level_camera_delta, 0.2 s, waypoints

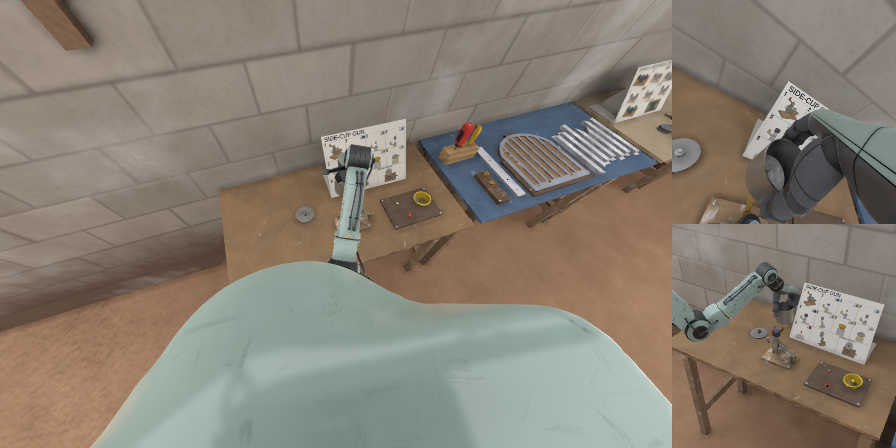R 36 695 602, 1 100 0, -9 0 100, 91, tips 19 1 149, 31 111 150, 8 111 150, -13 48 79. Base. Camera 942, 0 87 50, 100 0 0

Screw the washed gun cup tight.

R500500501500463501499t500500500i500500500m500500500r500501500 B500500500
